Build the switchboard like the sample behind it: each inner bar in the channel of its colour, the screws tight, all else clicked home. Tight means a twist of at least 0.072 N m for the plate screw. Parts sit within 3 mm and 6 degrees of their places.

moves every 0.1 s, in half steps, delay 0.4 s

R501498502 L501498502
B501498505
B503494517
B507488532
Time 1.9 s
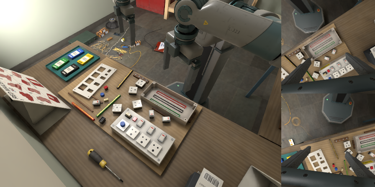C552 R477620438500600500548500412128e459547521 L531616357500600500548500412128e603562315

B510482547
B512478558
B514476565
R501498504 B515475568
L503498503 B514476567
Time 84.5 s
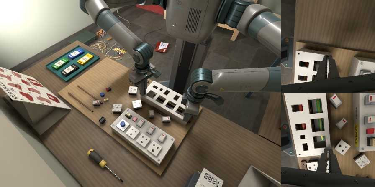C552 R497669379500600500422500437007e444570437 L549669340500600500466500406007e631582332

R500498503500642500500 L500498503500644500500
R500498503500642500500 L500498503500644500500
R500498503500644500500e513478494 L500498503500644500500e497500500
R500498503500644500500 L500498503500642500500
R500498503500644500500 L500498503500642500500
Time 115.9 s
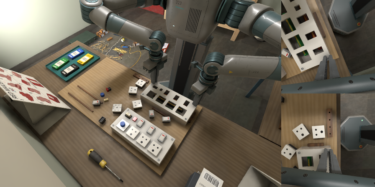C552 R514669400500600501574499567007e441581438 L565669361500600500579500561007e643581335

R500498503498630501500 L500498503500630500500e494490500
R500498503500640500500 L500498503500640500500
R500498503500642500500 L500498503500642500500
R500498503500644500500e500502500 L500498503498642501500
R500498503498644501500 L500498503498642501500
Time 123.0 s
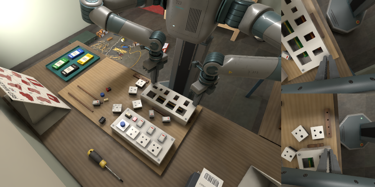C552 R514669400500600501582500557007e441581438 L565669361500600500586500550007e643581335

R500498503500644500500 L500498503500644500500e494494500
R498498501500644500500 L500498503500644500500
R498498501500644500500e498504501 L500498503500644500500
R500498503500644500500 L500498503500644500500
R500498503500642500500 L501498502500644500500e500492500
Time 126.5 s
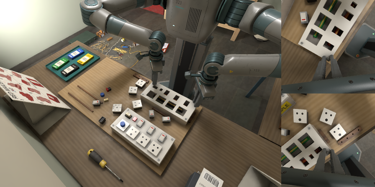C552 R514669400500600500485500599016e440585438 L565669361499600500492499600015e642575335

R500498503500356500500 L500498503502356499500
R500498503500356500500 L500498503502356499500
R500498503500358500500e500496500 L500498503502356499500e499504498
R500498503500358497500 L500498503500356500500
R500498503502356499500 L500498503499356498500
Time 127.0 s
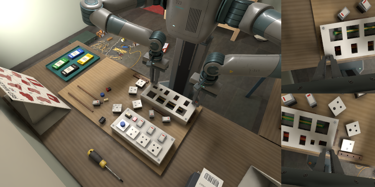C552 R514669400500600501411499546016e441584438 L565669361499600500415499552015e642576335

R500498503502356499500e500496500 L500498503499358498500e493504498
R500498503500356500500 L498498504500358500500
R500498503499356498500 L498498501500356500500
R500500503499356498500e498496501 L500498503500356500500e502504499
R500500503500358500500 L500498503500356500500
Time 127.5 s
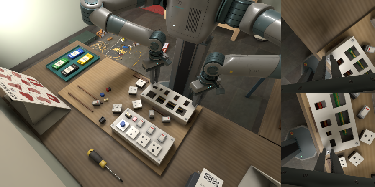C552 R514669400500600501417500445016e440583438 L565669361499600500413499451015e643577335

R500498503500358500500 L500498503500356500500
R500498503500356500500 L500498503500356500500e499504498
R500498503500356500500 L500498503500356500500
R500498503500356500500 L500498503500358500500
R500498503500356500500e502496499 L500498503500358500500e502504499
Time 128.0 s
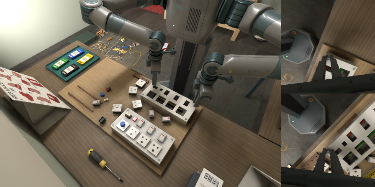C552 R514669400500600500508500400016e441582438 L565669361500600500500500400015e642578335

R500498503500356500500 L500498503501356502500
R500498503500358500500 L500498503501356502500
R500498503500358500500 L500498503500356500500e499504498
R500498503500356500500 L500498503500358500500
R500500503500382500500 L498498504500382500500
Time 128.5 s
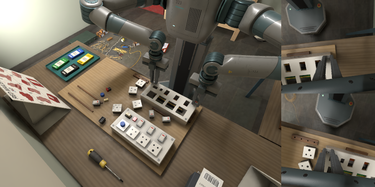C552 R514669400500600500591500458016e441582438 L565669361500600500587500451015e643580335

R500500503500426500500 L498498504500426500500
R500498503500468500484 L500498503500468500484
hold
R500498503
L500498503500500500500
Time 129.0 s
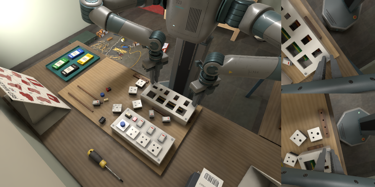C552 R514669400500600500583500556016e441581438 L565669361500600500587500549015e643581335

R500498503500526500500e500496500 L500498503500526500500
R500498503500570500500 L500498503500570500500e497492500
R500498503500610500500 L500498503500610500500
R500498503500632500500 L500498503500632500500
R500498503500640500500e502500499 L500498503500640500500e497494500
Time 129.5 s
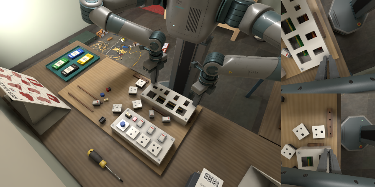C552 R514669400500600500574500567007e441582438 L565669361500600500579500561007e643581335

R500498503500644500500 L500498503500644500500
R500498503500644500500 L500498503500644500500
R500498503501644502500 L500498503500644500500e494494500
R500498503501644502500 L500498503500644500500
R500498503501644502500 L500498503500644500500
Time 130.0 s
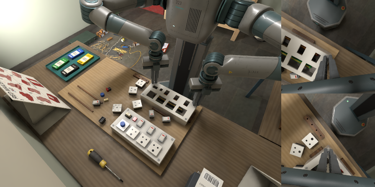C552 R514669400500600500600500500007e441582438 L565669361500600500600500492007e643580335

R500498503498644501500e500502500 L500498503500644500500e494494500
R500498503498642501500 L500498503500644500500
R500498503498642501500 L500498503500644500500
R500498503500644500500e500502500 L500498503500644500500e497494500
R498498504500644500500 L500498503500644500500
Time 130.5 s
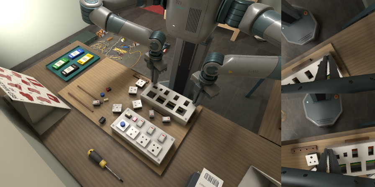C552 R514669400500600501548500412007e441582438 L565669361500600500542500409007e642579335

R498498504500644500500 L500498503498644501500
R498498504500644500500 L500498503500644500500e494494500
R498498504500644500500 L500498503500644500500
R498498504500644500500e498502501 L500498503500644500500
R498498504500644500500 L500498503500642500500
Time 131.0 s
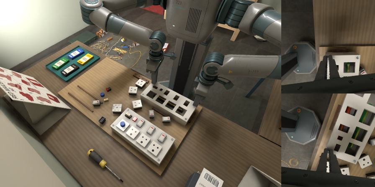C552 R514669400500600500447500415007e441582438 L565669361500600500441500419007e642578335

R500498503500644500500 L500498503500642500500e497494500
R500498503501642502500 L500498503500644500500
R500498503501642502500 L500498503500644500500
R500498503501644502500e502502499 L500498503500644500500e497494500
R500498503500644503500 L500498503500644500500
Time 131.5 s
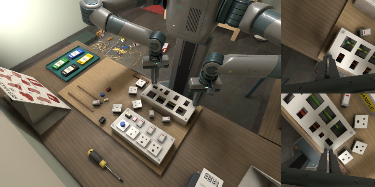C552 R514669400500600500400500504007e440583438 L565669361500600500401500512007e642577335

R500498503498626501500 L500498503500626500500
R500498503500582500500 L500498503500584500500
R500498503500540500500
hold
hold
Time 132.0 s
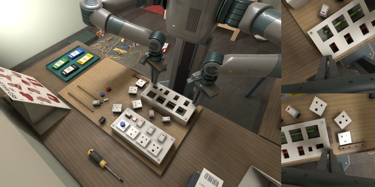C552 R514669400500600501455500589007e440584438 L565669361500600500462500592007e641575335

hold
R500498503500500500510 L500498503500500500510
R500498503500500500508 L500498503500500500508
R500498503500496500500 L500498503500496500500
R500498503500462500500 L500498503500462500500e502496499
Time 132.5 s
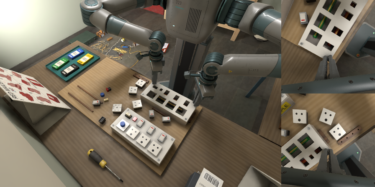C552 R514669400500600500490500599007e440585438 L565669361500600500497500600007e641575335

R500498503500418500500 L500498503500416500500
R500498503500382500500e502494499 L500498503500382500500
R500498503500364500500 L500498503500364500500
R500498503500358500500 L500498503500360500500e502504499
R500498503499358498500 L500498503500358500500
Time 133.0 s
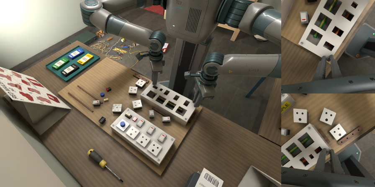C552 R514669400500600501484499599015e440585438 L565669361500600500492500600015e641575335

R500498503499358498500 L500498503500358500500
R500498503500358500500e500496500 L500498503500358500500e497504500
R500498503500358500500 L500498503500358500500
R500498503500358500500 L500498503500358500500
R500498503502358499500e500496500 L500498503500358500500e494504500
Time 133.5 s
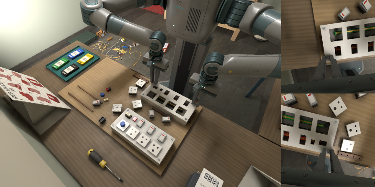C552 R514669400500600501410499544015e441584438 L565669361500600500414499551015e642576335

R500498503502358499500 L500498503500358500500
R500498503500358500500 L500498503500358500500
R500500503499358498500e500496500 L500498503500358500500e494506500
R500500503499358498500 L500498503500358500500
R500498503500358500500 L500498503502358499500
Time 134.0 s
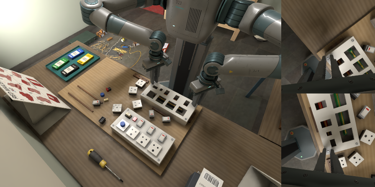C552 R514669400500600500417500444015e441583438 L565669361499600500413499451015e642577335

R500498503500358500500 L500498503502358499500e499504498
R500498503500358500500 L500498503500358500500
R500498503500358500500e500498500 L500498503500358500500
R500498503500358500500 L500498503500358500500
R500498503500358500500 L500498503500358500500e502504499
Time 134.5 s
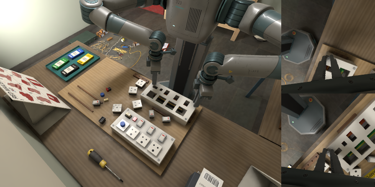C552 R514669400500600500507500400015e441582438 L565669361500600500499500400015e642579335

R500500503500358500500 L500498503500358500500
R500498503500358500500e500498500 L500498503500358500500
R500498503500358500500 L500498503500358500500
R500498503500358500500 L500498503500358500500e502504499
R500498503500360500500 L500498503500360500500
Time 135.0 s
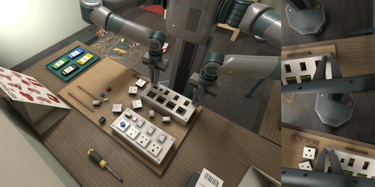C552 R514669400500600500590500456015e441582438 L565669361500600500586500449015e643580335

R498498501500394500500 L500498503500394500500
R500498503500440500484 L500498503500440500484
hold
hold
hold
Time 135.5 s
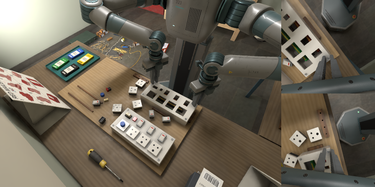C552 R514669400500600500583500556015e441581438 L565669361500600500587500549015e643581335

R500498503500504500500 L500498503500504500500
R500498503500538500500e498498501 L500498503500538500500
R500498503500584500500 L500498503500586500500e494492500
R500498503500622500500 L500498503500622500500
R500500503500638500500 L500498503500638500500
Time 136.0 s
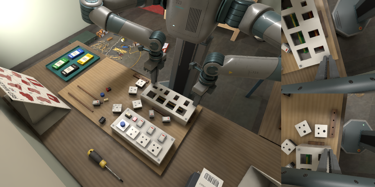C552 R514669400500600501566500575007e441581438 L565669361500600500571500570008e643581335

R500500503498644501500e500502500 L500498503500644500500e499494498
R500498503498646501500 L500498503500646500500
R500498503500646500500 L500498503500646500500
R500500503500646500500e500504500 L500498503500646500500e494494500
R500500503500646500500 L500498503500646500500
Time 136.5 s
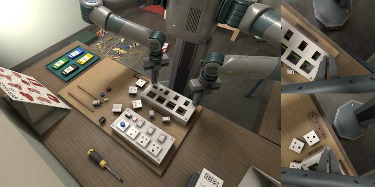C552 R514669400500600500599500515007e441581438 L565669361500600500600500507008e643580335

R500498503500646500500 L500498503500646500500
R500500503500644500500e500504500 L500498503500646500500e494494500
R500500503500644500500 L500498503500646500500
R500500503500646500500 L500498503500646500500
R500498503500646500500 L500498503500644500500e497494500
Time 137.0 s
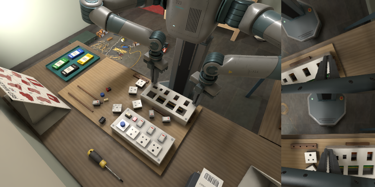C552 R514669400500600500560500420007e441582438 L565669361500600500554500416008e642579335

R498498504500646500500 L500498503500644500500
R498500504500646500500e500502500 L500498503498646501500e498492501
R498500504500646500500 L500498503498646501500
R498498504501646502500 L500498503500646500500
R498498504501644502500 L500498503500646500500e497494500
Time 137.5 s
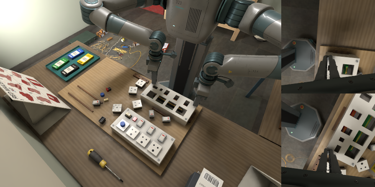C552 R514669400500600500458500409007e441583438 L565669361500600500452500412008e642578335

R500500503501644502500 L500498503500646500500
R500500503500646500500e500500500 L500498503498646501500
R500500503498646501500 L500498503498646501500
R500500503498648501500 L498498501500646500500e499494498
R500500503500644500500 L498498501500644500500
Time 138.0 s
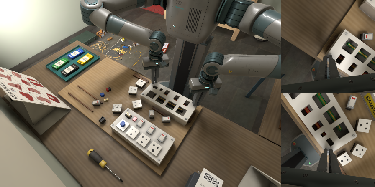C552 R514669400500600501400500493007e440583438 L565669361500600500400500501007e642577335

R500500503500608500500 L498498501500610500500
R500500503500562500500
L500498503500524500500
hold
hold
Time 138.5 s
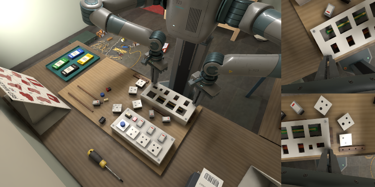C552 R514669400500600500444500583007e440584438 L565669361500600500451500587008e642576335

hold
R500500503500500500510 L500498503500502500510
R500500503500500500509 L500498503500502500509
hold
hold
R497492503 L500492503
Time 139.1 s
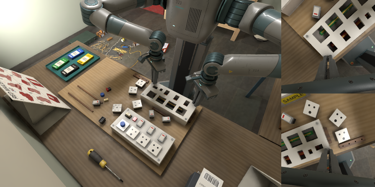C552 R514669400500600500460500592007e440584438 L565669361500600500467500594007e642576335

R495474504500496500500 L498476501500498500500
R477462507500482500500 L486460496500488500500e491474502
R439466516500454500500 L457454484500460500500e463468497
R408482522500430500500 L424460468500432500500e434468491
R395504525500420500500 L395472456500408500500e404476488
R409524524500430500540 L380484448500396500532e393484487
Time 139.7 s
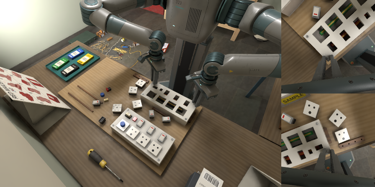C552 R514668400500600500460500591016e440584439 L565668361500600500468500595016e642575335

R445536516500454500540 L376496446500390500500e385494489
R477536510500478500533 L382506447500394500500e386500494
R495524504 L395514453498404501500
L416520462498422501500
L441524475498444501500
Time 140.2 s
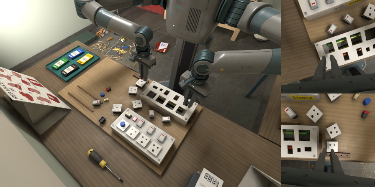C552 R497665404500600500425500566025e430582452 L549661354500600501427499568028e628569334

L464524486498466501500
L482516495
hold
hold
hold
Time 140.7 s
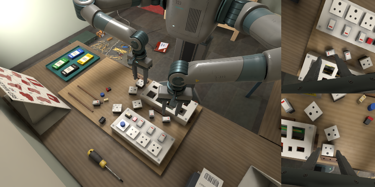C552 R494671405500600500419500558058e428585455 L528664344500600501400500509048e609570333

L501508502
L501520502499498498500
L501532502
L500538500
L501534502e490518498
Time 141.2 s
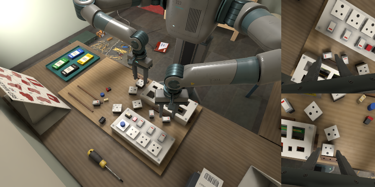C552 R494670405500600500419500558058e428585455 L526666343499600500400499502048e606572333

L501526502e489512499
L500516503
L500510503
L500506503
hold
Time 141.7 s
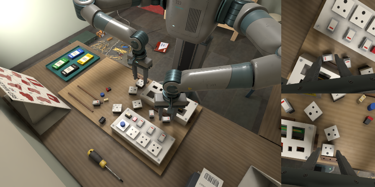C552 R494670405500600500419500558058e428585455 L526673343500600500400500501048e605575332

hold
L501500502500500500460
L501500502500500500460
L501500502500500500490
L500498503500500500490
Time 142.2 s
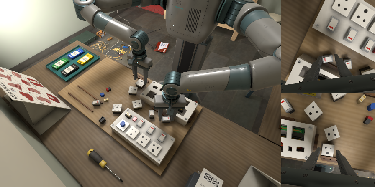C552 R494671405500600500419500558058e428585455 L526675343500600500400500501048e604576332

L501498504500500500490
hold
L501494502
L501478502
L501456502
L501426504
L509404508500492500500e518446508
L542410530500462500500
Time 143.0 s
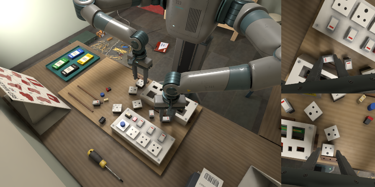C552 R494671405500600500419500558058e428585455 L526676343500600500400500501038e604576332

L578434556500426500500
L608466575500402500500
L616488582500392500500e586480507
L608506575502400499500e575490507
L589518566502414499500e556502504
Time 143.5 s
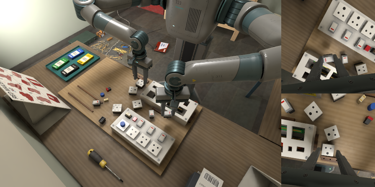C552 R494671405500600500419500558058e428585455 L528661344500600500400500494038e608568333

L562528547503442497500e534512500
L535530528502466499500
L515522514
L505512506
hold
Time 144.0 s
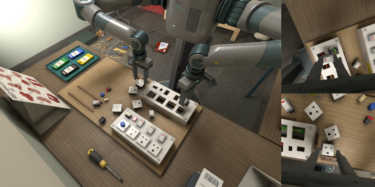C552 R494670405500600500419500558058e428585455 L550658359499600499428499431038e626563335

hold
hold
L500500503
L500502503500498500500
hold
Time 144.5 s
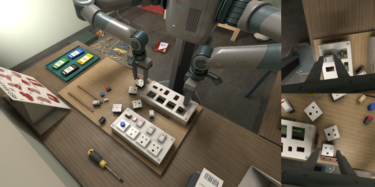C552 R494671405500600500419500558058e428585455 L554663362500600500439500421038e628565334

L501502502
L501504502
L501506502
L500508503
L500512503
L500516503
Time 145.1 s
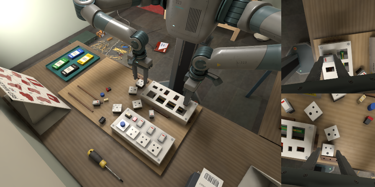C552 R494671405500600500419500558058e428585455 L554664363500600500440500420038e628566334

R500500500 L500520503
R501508502 L501526502
R501518502 L501534502
R500522503 L501536502
R500522503 L503544503
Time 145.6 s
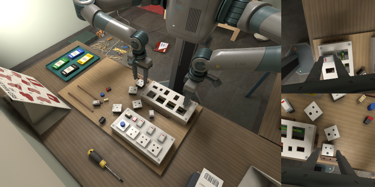C552 R494670405500600500419500558058e428585455 L554665363500600500440500420038e628567334

R499516498 L503544503
R500510497 L503534503
R500506497 L503524503
R499504498 L503514503
R500502500 L503506503
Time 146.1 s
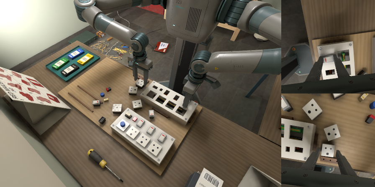C552 R494674405500600500419500558058e428588454 L554669363500600499440499420039e627569333

R501500502500500500460 L503500503
R501498502500500500460
R501496502500500500490
R501496502500500500490
R501498502500500500490
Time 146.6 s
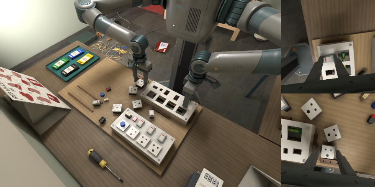C552 R494676405500600500419500558058e428589454 L554669363500600499440499420038e627570333

hold
hold
hold
R501478504 L501498502502500499510
R501454502500496500500 L501496502502500499506
R508430493500478500500e505452496 L500482503e501486502
